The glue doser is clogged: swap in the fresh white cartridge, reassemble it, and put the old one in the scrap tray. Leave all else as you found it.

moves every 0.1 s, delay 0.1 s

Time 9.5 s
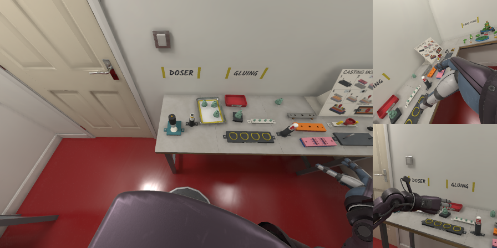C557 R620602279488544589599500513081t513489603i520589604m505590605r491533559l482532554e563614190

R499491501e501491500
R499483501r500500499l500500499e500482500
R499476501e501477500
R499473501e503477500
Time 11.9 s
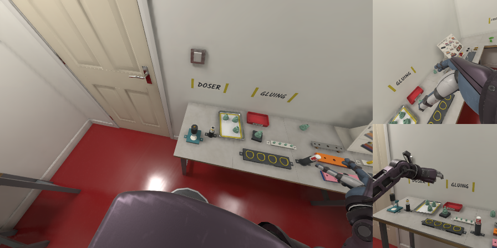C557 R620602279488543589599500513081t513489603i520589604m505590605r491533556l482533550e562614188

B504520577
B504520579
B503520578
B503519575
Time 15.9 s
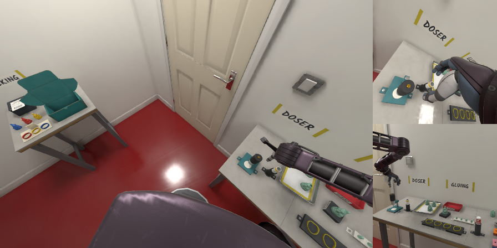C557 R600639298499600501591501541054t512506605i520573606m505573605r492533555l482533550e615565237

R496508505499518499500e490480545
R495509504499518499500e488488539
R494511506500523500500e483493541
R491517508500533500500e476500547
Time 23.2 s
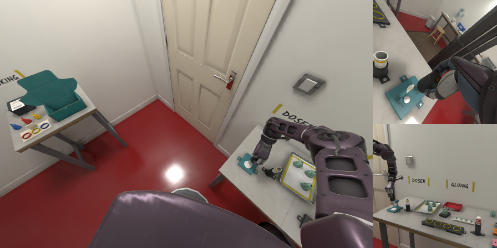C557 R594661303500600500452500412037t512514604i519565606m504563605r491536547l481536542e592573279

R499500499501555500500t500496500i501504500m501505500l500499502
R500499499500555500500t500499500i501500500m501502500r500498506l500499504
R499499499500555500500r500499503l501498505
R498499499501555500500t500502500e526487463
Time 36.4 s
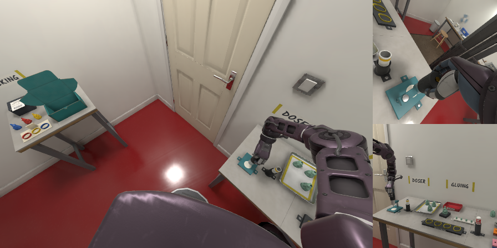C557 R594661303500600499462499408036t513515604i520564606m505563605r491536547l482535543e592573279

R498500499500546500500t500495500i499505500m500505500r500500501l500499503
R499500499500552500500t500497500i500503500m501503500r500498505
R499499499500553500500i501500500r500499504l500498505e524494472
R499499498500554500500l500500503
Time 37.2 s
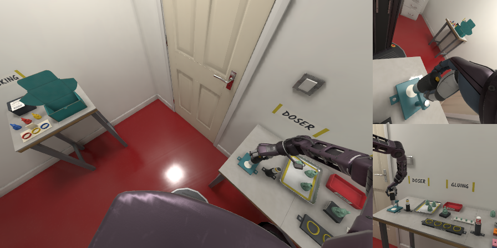C557 R594660303500600500404501530045t513510604i520568606m505567605r491534553l482533548e608569257

R498499499501553500500r500500502l500500501
R498499499500553500500
R498499500500553500500l500500501
R498499501501554500500e502496494
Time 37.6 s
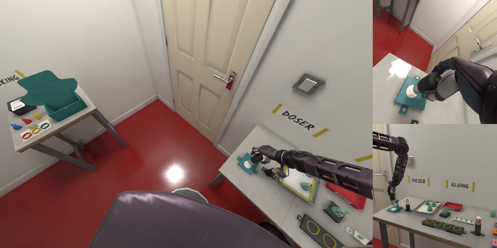C557 R594660303500600499455501589045t513510604i520568606m505567605r491534555l482533549e614564245

R499499501501553499500e501510487
R500500498500553499500t500501500l501499500
R500500498499552499500
R500500500500553499500
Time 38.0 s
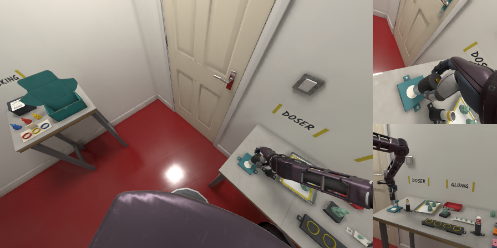C557 R594660303500600500532500595044t513511604i520568606m505567605r491534555l482533550e614567243

R499500501500553499500
R499500501500554499500e486517528
R499500501500553499500e484508536
R498500501500553500500e480492550
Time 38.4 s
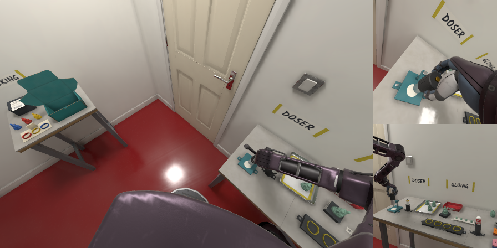C557 R594660303499600500590501544044t513511604i520568606m505567605r491534555l482532550e610574250

R499499502500554499500e475481558
R501498503500554498500e475482549
R501498503500550499500e478489535
R500498502500531499500
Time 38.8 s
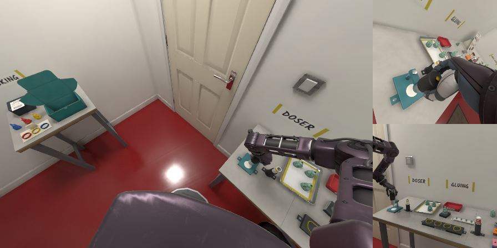C557 R594661302500600500594500467044t513511604i520568606m505567605r491534555l482532550e601570270

hold
R499499499500502500500
R499499500
hold
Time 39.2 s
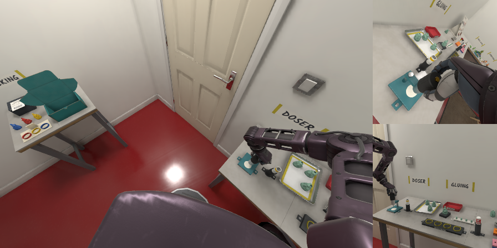C557 R594661303500600500586500449044t513511604i520568606m505567605r491534555l482532550e597569275

hold
hold
R499500500500499500500t500505500i500495500m500495500
R499500500500498500500
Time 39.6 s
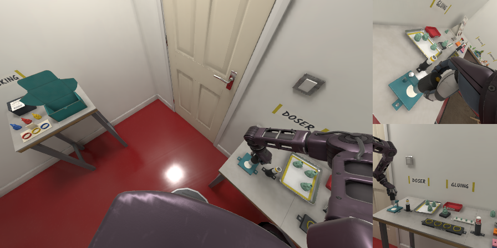C557 R594660303500600500586500450044t513511604i520568606m505567605r491534555l482532550e597569275

R499499499500498500500t500505500i500495500m500495500
R499499499500496500500t500504500i500494500m500499500
R499499500500488500500t500501500i499498500m500499500
R499499500500479500500t500508499i499495499m500495499e504493498
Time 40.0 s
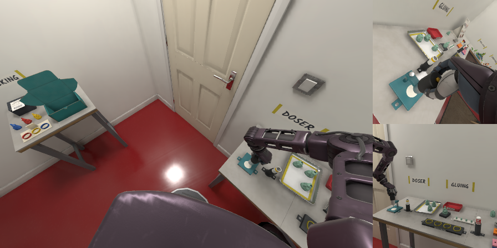C557 R594661303500600500589500455035t513515605i520563606m505564606r491534555l482532550e597569275

R498499500500464500500t501516497i499492498m500491497r500500498l500500498
R498499499500451500500t501518496i499491498m500491497l501500498e515494483
R498499499500445500500t500518496i499491498m500491497r500500498l501500498e523502466
R498499499501445500500t500520495i499490498m500490497r500500498l501500498e527508452
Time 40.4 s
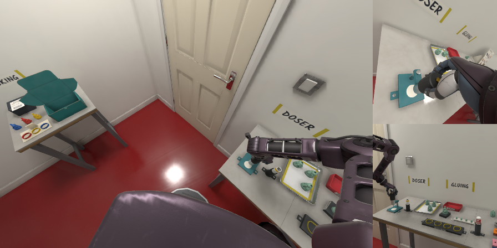C557 R594660303500600499599500512033t514517604i520562605m505562605r491534553l483532548e601566271

R498499499501444500500r500500498e526508445
R499499499501445500500r500500498l500500498e521506445
R499499500501444500500t501519495r500500498l500500498e516501451
R500499500500444500500
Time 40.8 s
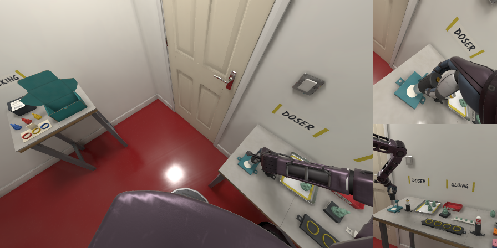C557 R594660303500600499558501581033t513517604i520562605m505562605r492534551l483533546e611569251

R500499500500444500500r500500498l500501498
R500499501501444501500
R499499501501445501500
R499499501500445500500r500501499l500501499
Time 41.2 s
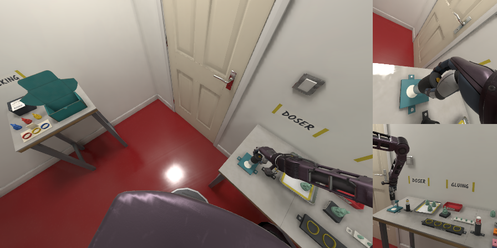C557 R594660303500600500478500598033t513517604i520561605m505562605r492534549l482533544e614565242

R499498502500445500500e494502522
R499498502500444500500e492514520
R499499501499444500500
R499499501499445500500t499521495i499492498m500492497r500501499l500501499
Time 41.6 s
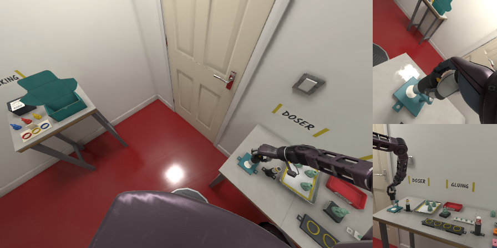C557 R594660303500600500413500549032t514516604i520561605m505562605r492535548l482534543e612565250

R499499501500445500500
R498499502500445500500
R498499502500445500500
R497499501500444500500
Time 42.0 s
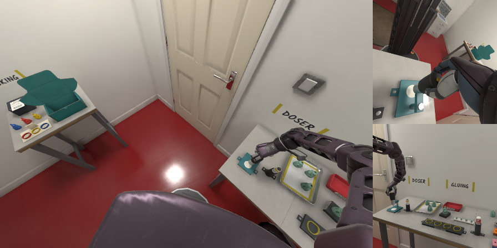C557 R595660303500600500405500470033t513517604i520562605m505563605r492536547l482535542e604570265

R497499501500444499500
R497499501500447499500
R497497501499460500500
R497496501500474500500t503519495i499491498m499489497
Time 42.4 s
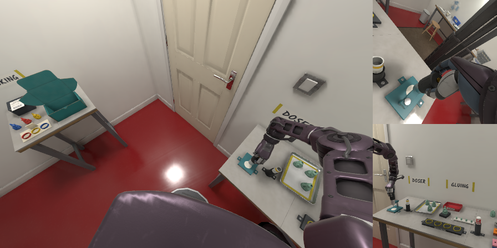C557 R595659303500600500455500411032t511517604i520561605m506563605r492536547l482535542e595572276

R498497500500487500500
hold
hold
hold
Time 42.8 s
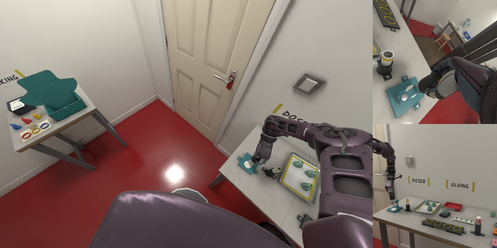C557 R595658303500600500471499404032t513517604i520561605m505562605r492536547l482535542e593570279

hold
R498484499500510499500
R498469498500522499500
R495464494501535500500e527471477
R489467489501547500500e532472465
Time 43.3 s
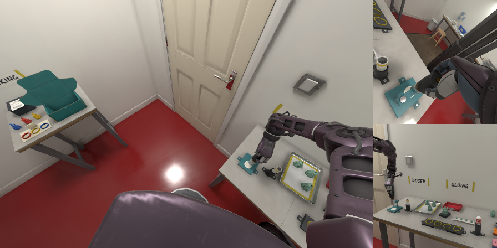C557 R594652303501600500456500410032t513517604i520561605m505562605r492536547l482535542e597565276

R478485478500553500500e534485451
R468505469500553501500e531503441
R468519470500554501500e524510441
R474528475500555501500e515512452
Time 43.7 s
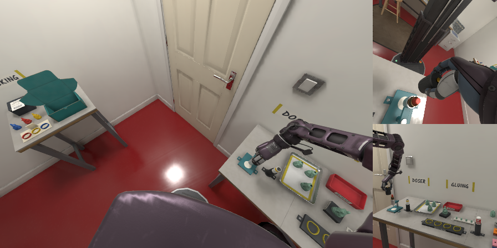C557 R586647295501600500407501462032t513517604i520561605m505562605r492536547l482535542e610559257

R482538483500554501500
R489545490501553500500
R494552495501554500500
R498553498501552500500
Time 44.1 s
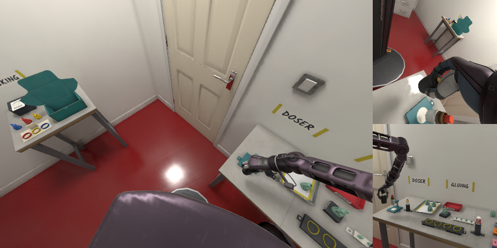C557 R578662288500600500408500540032t513517604i520561605m505562605r492536547l482535542e614566243

R500546498500542499500
R500535498500530499500
R499526498500518499500
R500518498500508499500
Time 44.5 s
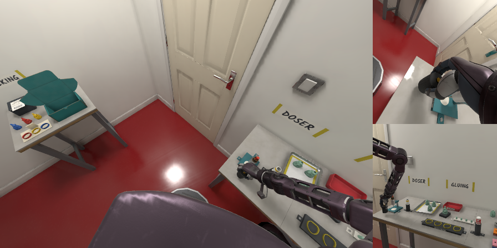C557 R578680287499600500449500586032t513517604i520561605m505562605r492536547l482535542e610582236

R499509500
R499503500
hold
hold
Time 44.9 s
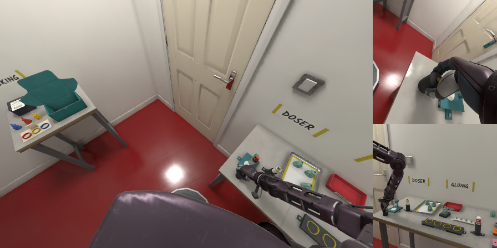C557 R578685287500600500455500589032t513517604i520561605m505562605r492536547l482535542e608586235

Rt501515497i499493499m500493498
R499500500500499500500t500505499i500498499m500497499
R499499500t500499500i500501500m500501500
R499495500t500497500i500503500m500503500
R499483501t500495500i500505500m500505500
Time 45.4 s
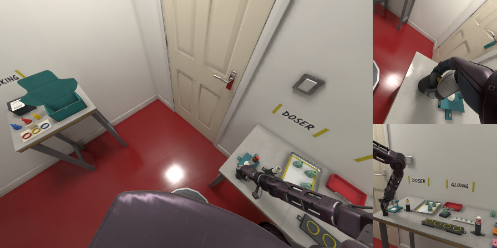C557 R578685287500600500454500589036t512515604i520563605m505564605r492536547l482535542e608587235

R499470502500502500500t500494500i500506500m500506500r500500503l500499503
R503459505500513500500t500496500i500504500m500503500r500499503
R508452509500525500500r500500504l501498505
R511455511500533500500r500500503l500499502
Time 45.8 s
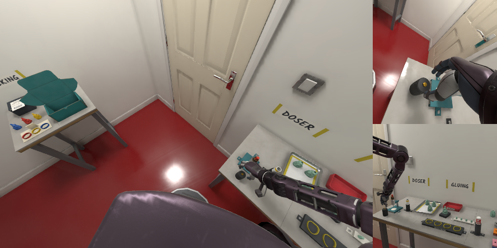C557 R579671288500600500466500594046t512510604i520569605m505569605r492535550l482534545e612576235

R513462513500538500500r500500503l501498503
R515468516500540500500m501500500e502491500
R517475518500540500500r500500502e500495509
R520485522500539500500l500500501
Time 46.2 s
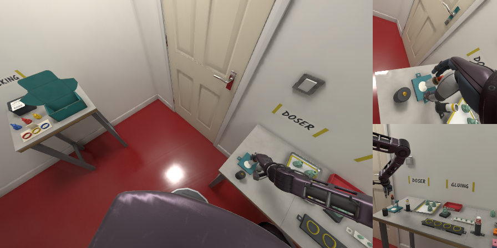C557 R586655294500600500522500598047t512509604i520569605m505569605r492535553l482532548e615568233

R521497523500536499500r500500501
R516509518500526499500r500499501
R510516511500515499500l500501501
R504512505500507499500
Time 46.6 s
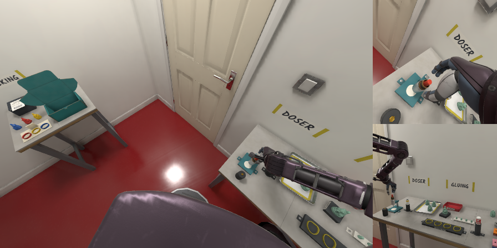C557 R593656302500600500563500578047t512509604i520569605m506569605r492534555l482532549e613570240

hold
Rr500500501
R499499500500500500500
hold
hold
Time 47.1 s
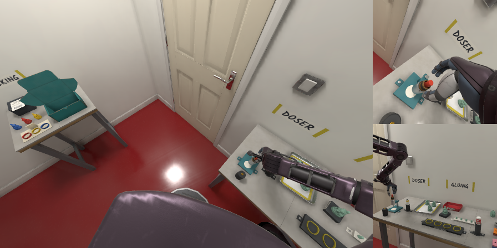C557 R594658303500600500566500575047t512509604i520569605m506569605r492534556l482533550e612573243

R499502500t500505500i500495500m500495500
R499505500
R499506500t500505500i500495500m500495500
R499506500t500504500i500495500m500495500
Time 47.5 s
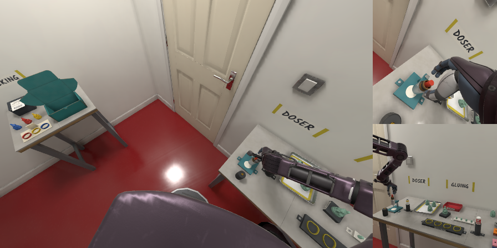C557 R594659303500600500566500575040t512513604i520565605m506565605r492534556l482533550e612573243

R499503500500499500500t500504500i500495500m500495500
Rt500504500i500495500m500495500
R499499500500499500500t500504500i500495500m500495500
Rt500504500i500495500m500495500
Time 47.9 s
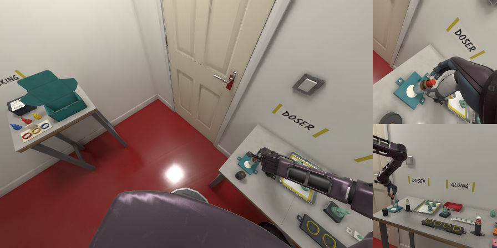C557 R594661303500600500565500576029t513517604i520559605m506559605r492534556l482533550e612574243

Rt500504500i500495500m500495500
Rt500504500i500495500m500495500
Rt500504500i500495500m500495500
Rt500504500i500495500m500495500
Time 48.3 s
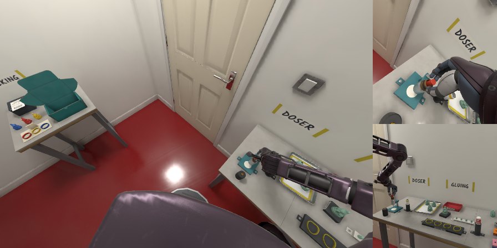C557 R594661303500600500565500576019t513522604i520553605m506553605r492534556l482533550e612574243

Rt500505500i500495500m500495500
Rt500505500i500495500m500495500
R498499499t500505500i500494500m500494500
R497498497500501500500t500502500i500496500m500498500
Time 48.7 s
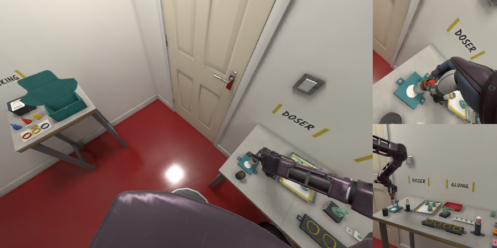C557 R594661303500600500565500576009t513526605i520548606m506548606r492534556l482533550e612574243

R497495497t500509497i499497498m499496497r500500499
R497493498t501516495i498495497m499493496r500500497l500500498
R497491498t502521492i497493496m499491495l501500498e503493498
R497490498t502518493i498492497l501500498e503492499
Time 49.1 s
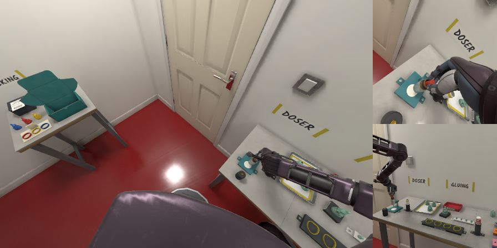C557 R594659302500600500565500576007t513527605i520546605m505548606r492534555l482533550e612573242

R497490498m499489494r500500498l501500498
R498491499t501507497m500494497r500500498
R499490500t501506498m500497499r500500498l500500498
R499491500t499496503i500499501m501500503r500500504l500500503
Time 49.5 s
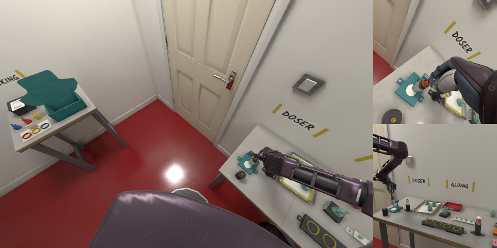C557 R593655302500600500565500576000t513537601i520543604m505541603r492534552l483533547e613571242

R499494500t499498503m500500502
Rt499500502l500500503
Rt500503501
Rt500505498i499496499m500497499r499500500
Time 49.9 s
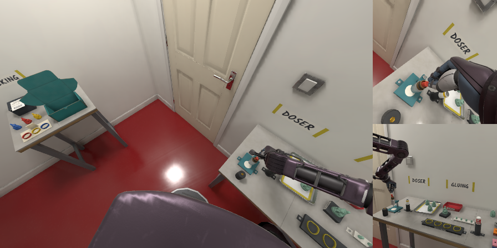C557 R593652302500600500565500576000t513534605i520543606m505542605r492534555l483533550e614569241

R499500500501500498500t500502498i500499499m500500499
R498501499502500496500t500493499i502510501m500509500
R497502499503500495500t500485500i501515500m500517500
R497502499504500494500t500484500i501518500m500517500
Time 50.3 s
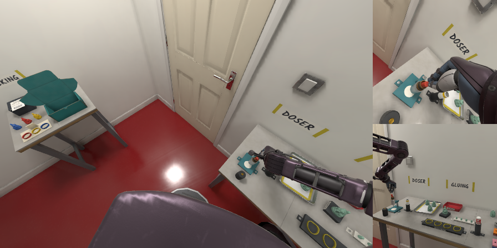C557 R593652302503600501565498576000t513534604i520542606m505544605r491534556l482533550e613570241

R497502499504500493500i499512499
R497503499504500493500t500495500i499507499
R497503500504500493500
R498502499504500494500
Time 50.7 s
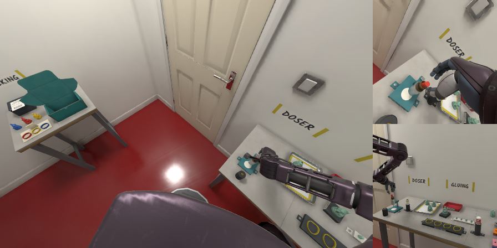C557 R593653302512599507565487575029t513518604i520560606m505560605r491534556l482533550e612574243

R499505500503500496500
R500509501
R501510501
R501510501
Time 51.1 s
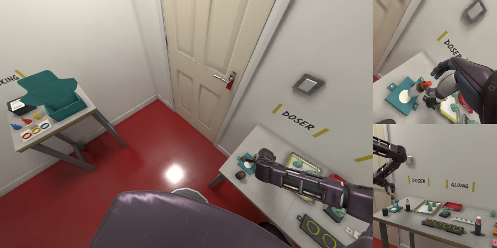C557 R593656302518598511564480574030t513518604i520561605m505561605r491534556l482533550e611577244

R500509501
R500507501
R500504500
hold
